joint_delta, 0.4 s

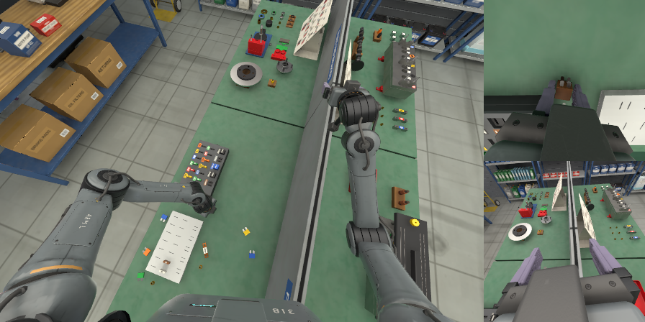R joints 25 20 -11 105 0 -70 20, 684 -314 511, 85 -19 -49, -16 -98 9, 94. L joints 56 27 -124 84 -36 -26 27, 303 178 19, 0 0 -100, -89 46 -1, 36. Torso joints 716. Base. Camera 216 3 973, 36 2 -93, 6 -100 0

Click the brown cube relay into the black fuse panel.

L502502501504497499501464 B500500500
